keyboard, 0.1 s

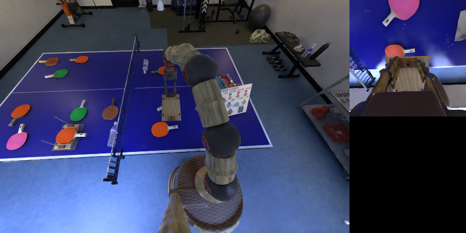R -31 696 598, 1 95 -31, 100 1 4, 49. Base. Head -3 60. Camera 1038, 0 87 49, 100 0 0

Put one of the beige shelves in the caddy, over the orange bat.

> x9 B -6 14 0.0
